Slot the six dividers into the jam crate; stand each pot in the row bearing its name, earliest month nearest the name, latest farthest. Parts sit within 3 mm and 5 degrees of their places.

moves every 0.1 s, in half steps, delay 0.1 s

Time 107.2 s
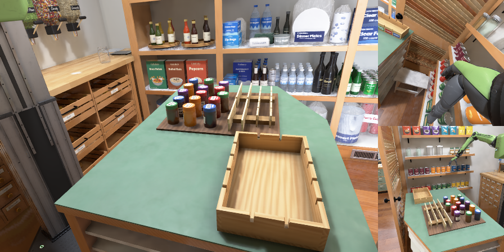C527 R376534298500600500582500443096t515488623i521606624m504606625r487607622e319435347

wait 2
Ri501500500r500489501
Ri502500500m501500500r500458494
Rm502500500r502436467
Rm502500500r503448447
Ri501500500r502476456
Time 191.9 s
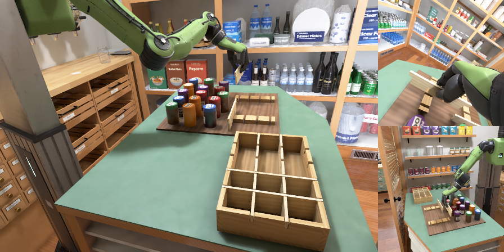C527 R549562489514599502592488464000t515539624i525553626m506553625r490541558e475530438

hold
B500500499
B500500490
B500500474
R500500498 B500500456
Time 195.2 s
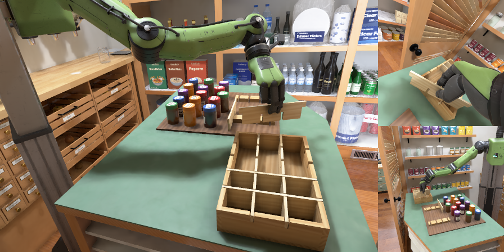C527 R554566395508600495503495400000t515539624i525553626m506553625r490541558e475518410

R478516436498536500500
R474524438498534500500
R475524452498526500500
R481518468500518500500
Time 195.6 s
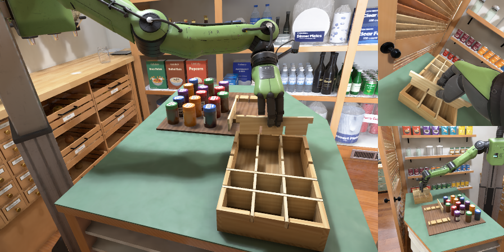C527 R549570381506599492477494403000t515539624i525553626m506553625r490541558e478514410

R488510483500510500500
hold
hold
hold
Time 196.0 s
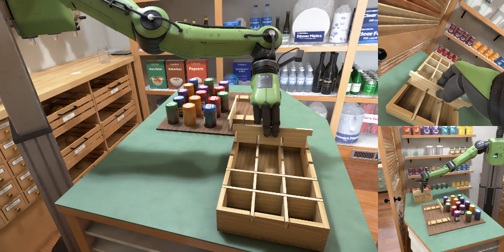C527 R547572377506599492469494405000t515539624i525553626m506553625r490541558e479513410

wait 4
R500498500
R502498500
hold
hold
hold
R500502502
R500516502e500518500
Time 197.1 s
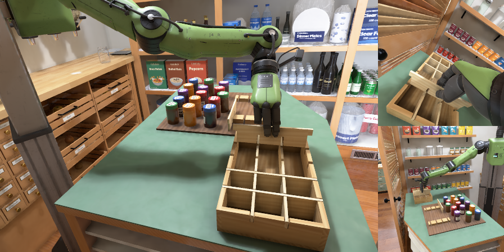C527 R547572377506599492469494405000t515539624i525553626m506553625r490541558e479513410

R500530500e500534500
R500536500e500540498
R502526500e500528500
hold
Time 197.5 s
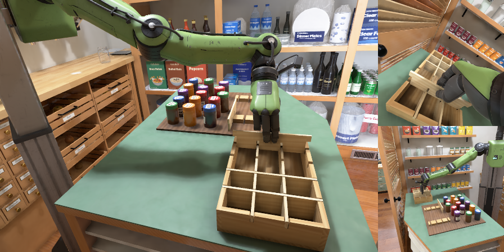C527 R547577377506599492469494405000t515539624i525553626m506553625r490541558e479518410

hold
R498498500
hold
hold
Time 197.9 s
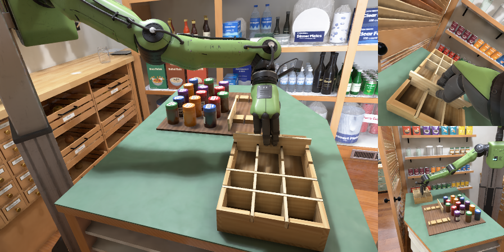C527 R547579377506599492469494405000t515539624i525553626m506553625r490541558e479520410

R500502500
R500512502e500512500
R498526502e500526500
R500536500e500538500
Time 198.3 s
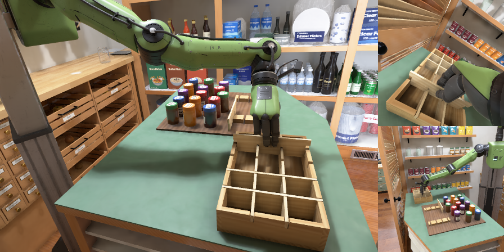C527 R547580377506599492469494405000t515539624i525553626m506553625r490541558e479521410

R500534500e500534500
R500522500e500522500
hold
hold
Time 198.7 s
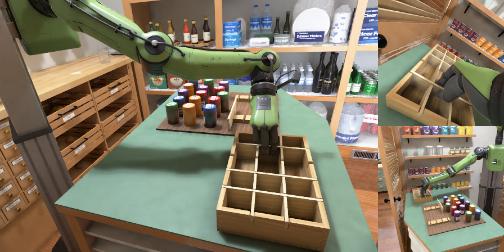C527 R547586377506599492469494405000t515539624i525553626m506553625r490541558e479527410

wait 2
Rt503514495i498492497m500493497
Rt501504499i499498499m500498499
Rt500499500i500501500m500501500
Rt500498500i500502500m499502500
Rt500497500i500503500m500504500
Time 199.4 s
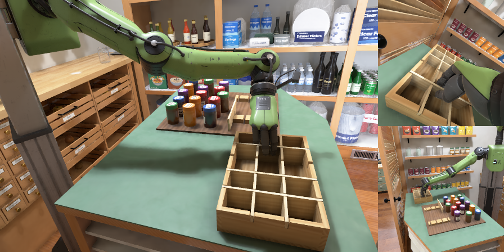C527 R547586377506599492469494405002t515537624i525554626m506554625r490541558e479527410

Rt500496500i500505500m500505500
Rt500494500i499508500m500507500r500499504
Rt500496500r500499505
Rr500499506
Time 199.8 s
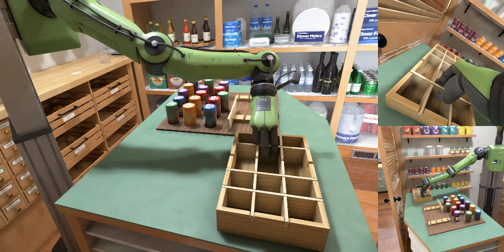C527 R547587377506599492469494405011t515533624i524559626m506560625r490541559e479527410

Rr500500504
hold
hold
Rr500500501
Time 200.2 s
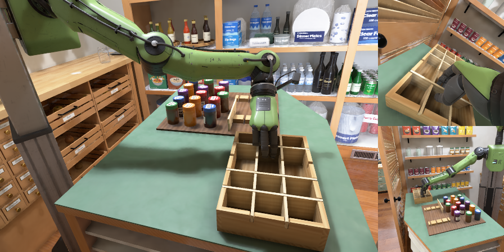C527 R547587377506599492469494405017t515531624i524563626m506563625r490540566e479527410

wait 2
R500498500
R500488500e500488500
R500470500e500472500
R500454500e500458498
R498448500e500454498
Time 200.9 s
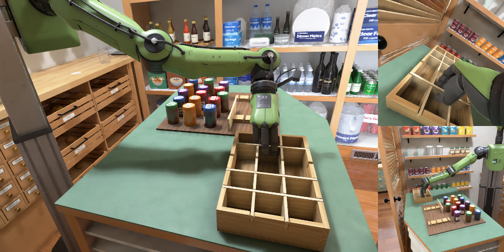C527 R547584377506599492469494405017t515531624i524563626m506563625r490540566e479525410

R498448502e500454498
R500456500e500456500
R500472500e500464502
Re500482502
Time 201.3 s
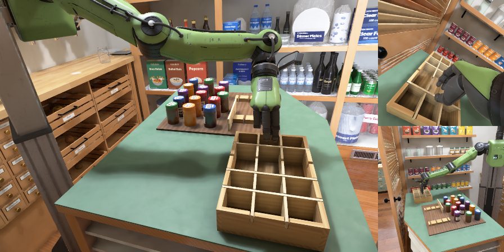C527 R547573377506599491469494405017t515531624i524563626m506563625r490540566e479515410

hold
hold
hold
hold
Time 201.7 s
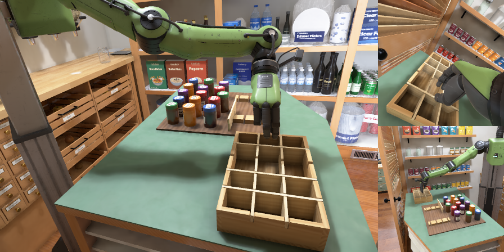C527 R547572377506599492469494405017t515531624i524563626m506563625r490540566e479513410

B500500497
B500500487
B500500475
B500500471
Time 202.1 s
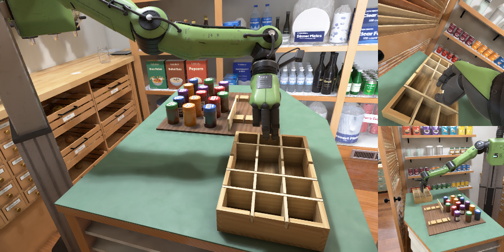C527 R545572373506599491467494406017t515531624i524563626m506563625r490540566e478513409

R498500496 B500500481
R500498500
hold
R501498506
